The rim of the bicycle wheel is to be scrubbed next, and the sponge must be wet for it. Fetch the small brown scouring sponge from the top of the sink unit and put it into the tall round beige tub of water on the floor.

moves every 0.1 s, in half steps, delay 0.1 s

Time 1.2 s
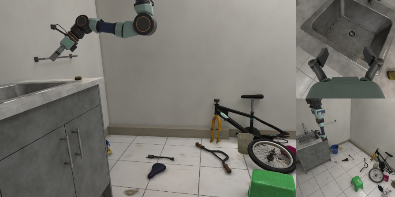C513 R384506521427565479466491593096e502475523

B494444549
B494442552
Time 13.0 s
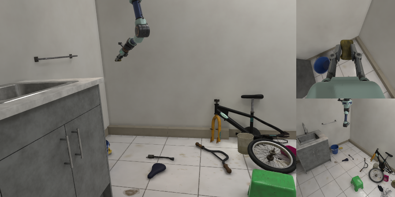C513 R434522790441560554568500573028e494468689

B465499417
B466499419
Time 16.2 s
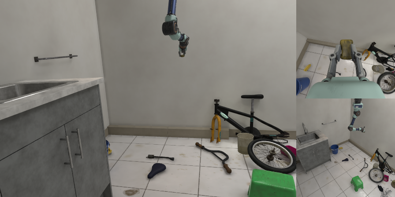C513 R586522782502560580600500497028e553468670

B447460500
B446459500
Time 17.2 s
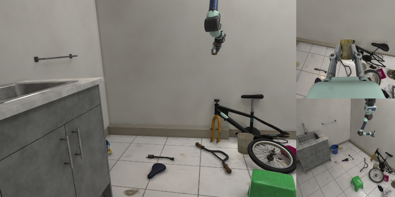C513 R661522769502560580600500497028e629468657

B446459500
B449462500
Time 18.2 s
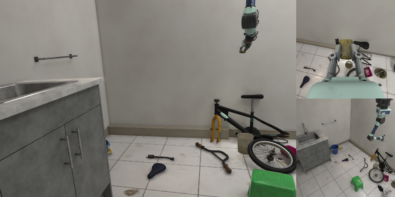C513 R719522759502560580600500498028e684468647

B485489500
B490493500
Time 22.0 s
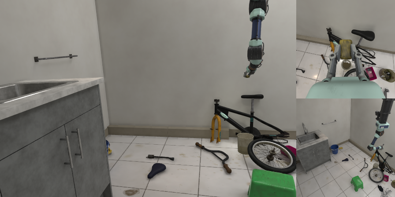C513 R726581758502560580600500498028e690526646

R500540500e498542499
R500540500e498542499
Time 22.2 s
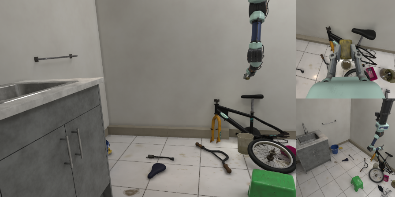C513 R726585758502560580600500498028e690531646

R501544498e500542500
R500540500e500540500
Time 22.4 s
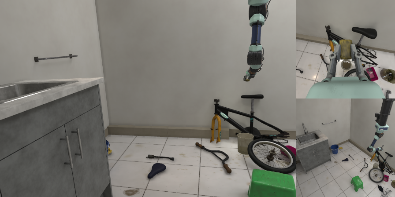C513 R726590758502560580600500498028e690536646

R500540500e500540500
R500540500e500540500
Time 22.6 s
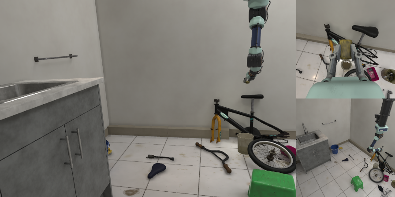C513 R726594758502560580600500498028e690540646

R500542500e500540500
R500538500e500540500
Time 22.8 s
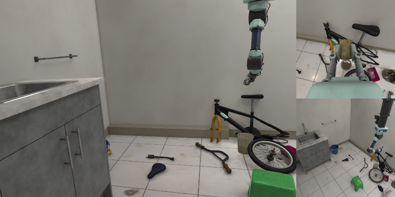C513 R726599758502560580600500498028e690544646

R500540500e500540500
R500542500e500542500
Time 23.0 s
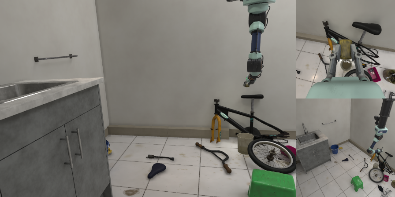C513 R726603758502560580600500498028e690549646

R500540500e500542500
R500542500e500542500
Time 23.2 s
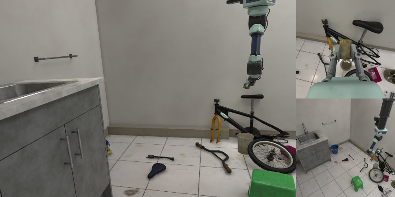C513 R726608758502560580600500498028e690553646

R500540500e500540500
R500540500e500540500
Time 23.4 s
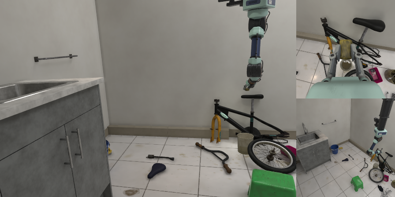C513 R726612758502560580600500498028e690558646

R500538500e498540499
R500534500e498540499
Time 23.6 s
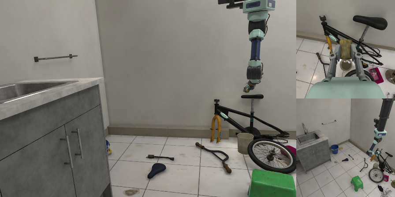C513 R726616758502560580600500498028e690562646

R500526500e498538496
R500520500e498528499
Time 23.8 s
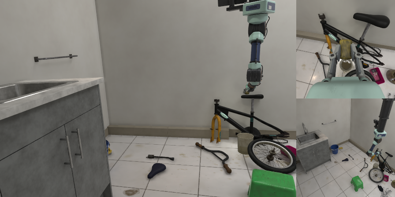C513 R726620758502560580600500498028e690566646

R500514500e500514500
hold
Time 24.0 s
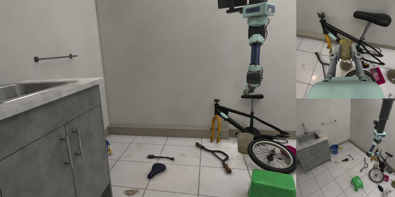C513 R726621758502560580600500498028e690568646

hold
hold
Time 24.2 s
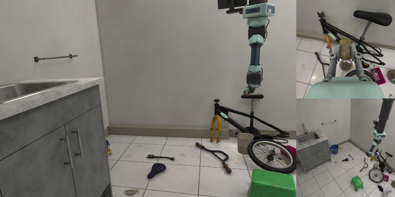C513 R726622758502560580600500498028e690568646

hold
R500504500
R500514500e500514500
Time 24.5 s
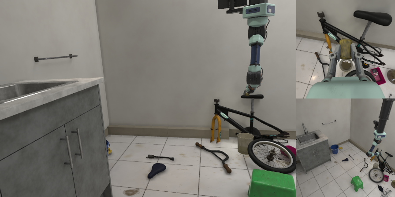C513 R726622758502560580600500498028e690568646

R500528500e500530500
R500542500e500540500
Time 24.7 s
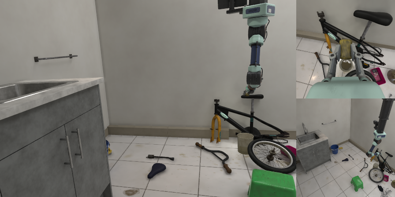C513 R726624758502560580600500498028e690571646

R500552500e502542501
R500550500e502542501
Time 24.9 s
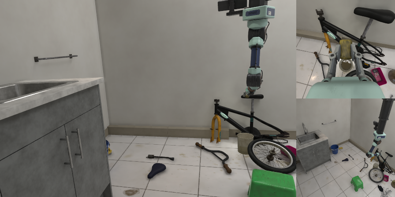C513 R726629758502560580600500498028e690576646

R500542500e500540500
R500538500e498540499
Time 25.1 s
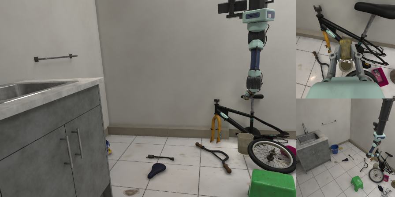C513 R726634758502560580600500498028e690578646

R500532500e497542498
R500514500e498526496
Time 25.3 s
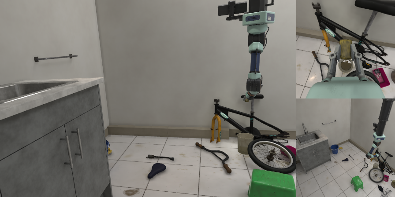C513 R726639758502560580600500498028e690585646

hold
hold
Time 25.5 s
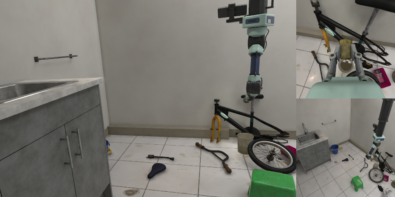C513 R726640758502560580600500497028e690586646

R500502500
hold
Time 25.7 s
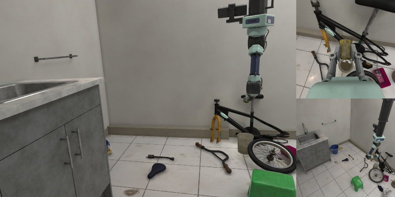C513 R726640758502560580600500498028e690586646

R500504500
R498524496496500499500
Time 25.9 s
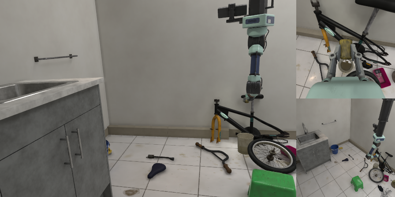C513 R726640758502560580600500498028e690586646

R496548489488498498500
R494574485484498497500
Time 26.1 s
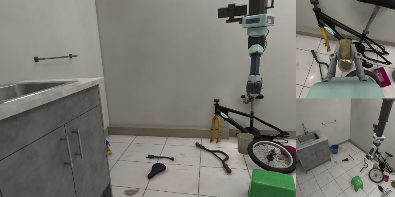C513 R726645756502564577600500498028e691586647

R493592484481498498500
R494600482477498497500
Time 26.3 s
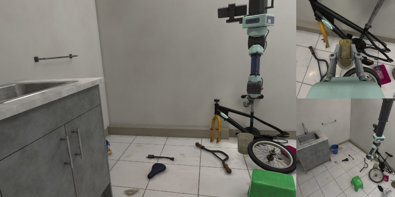C513 R725655755502568573600499499028e693587648

R495602481475498496500
R495600483477498497500
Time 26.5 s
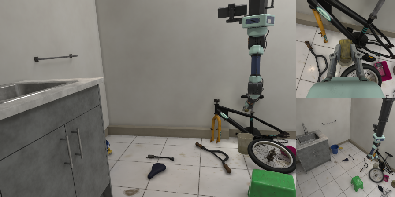C513 R724666753502575567600497500028e695589651

R494602485475498496500
R494600485474498497500
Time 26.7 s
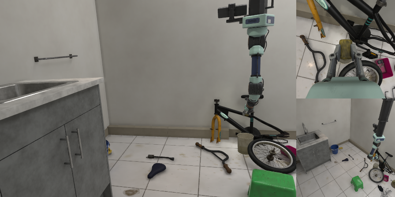C513 R724677751503580560600496501028e698590656

R496600486473498496500
R497600488473498496500
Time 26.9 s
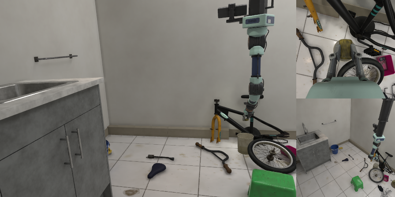C513 R723689750504586552600494502028e702592663

R498598490473498496500
R498592490473498496500
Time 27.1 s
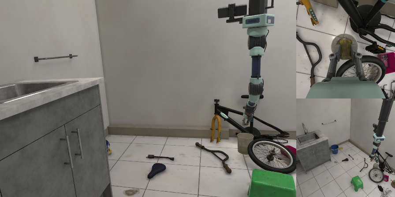C513 R723700749505590543600493504028e705593672

R498574493477498497500
R498558493481498498500
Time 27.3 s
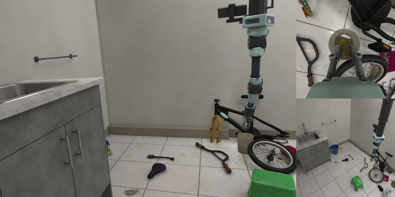C513 R723708748506593536600492505028e708593683

R499544494483498499500
R500528497
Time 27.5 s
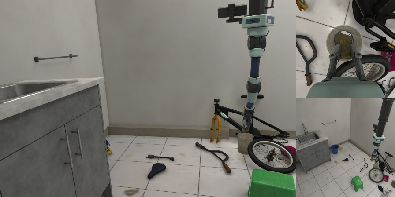C513 R722713748506595530599492506028e710592693

R500518497493500499500
hold
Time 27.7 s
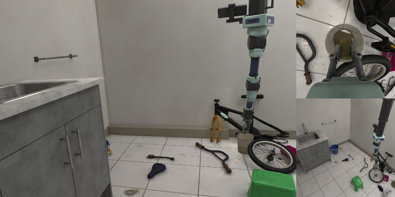C513 R723715748506596528599492507028e712590700

hold
hold
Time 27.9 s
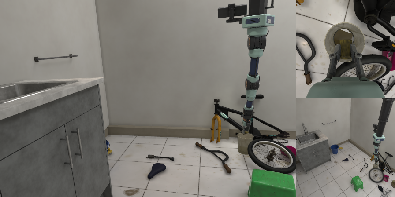C513 R722715748506596528599492507028e712590701

hold
hold
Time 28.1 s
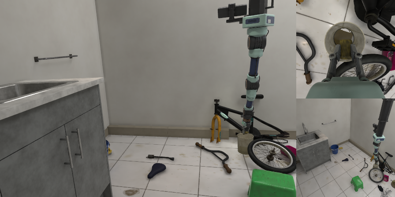C513 R722715747506596527599492507028e712590701

R500500500500500500538
R500500500
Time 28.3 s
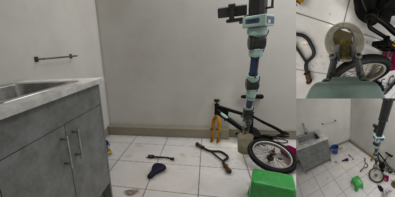C513 R722715748506596527599492507030e712590701

hold
hold
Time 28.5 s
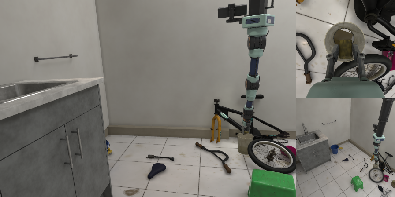C513 R722715748506596527599492507051e712590701

hold
hold
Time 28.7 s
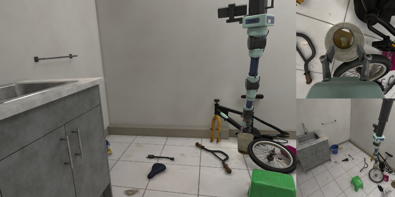C513 R722715748506596527599492507066e712590701

R500498500
R500490500
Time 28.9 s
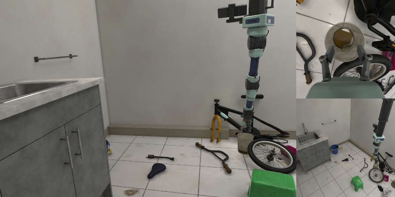C513 R722715748506596527599492507066e712590701

R500476500504500498500
R500458497508500499500
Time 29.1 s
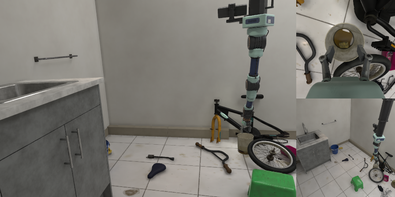C513 R723712748507596528599491507066e710592692

R499440494511500499500
R500418497515500497500
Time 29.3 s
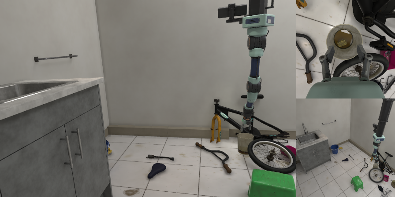C513 R722706747507595532599491506066e707593681

R499406494519500495500
R498402490519500495500
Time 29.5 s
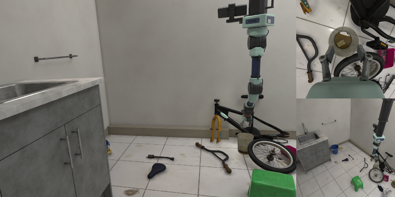C513 R722699747508593536599489506066e706593674

R497414488519500495500
R498430490517500495500
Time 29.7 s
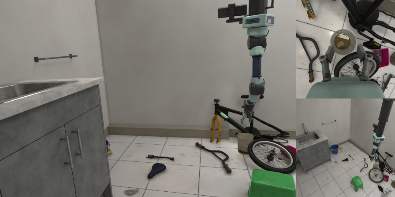C513 R722686745510589544599487505066e702591658

R498454493512500497500
R500478497
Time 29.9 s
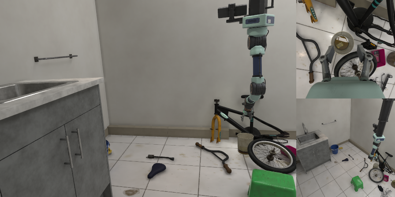C513 R722681744511587548599485504066e701590653

hold
R500500503
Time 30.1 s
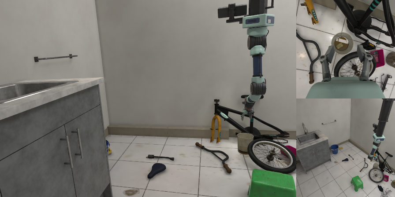C513 R722680744511587549599485504066e701589652

hold
hold
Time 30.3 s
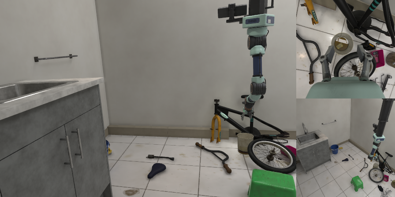C513 R722680745511587549599485504066e701589652

hold
hold
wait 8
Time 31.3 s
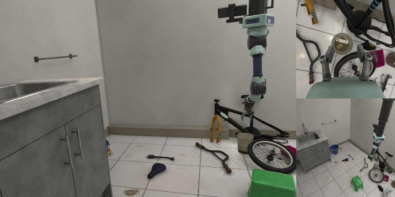C513 R722680744511587549599485504066e701589652

hold
hold
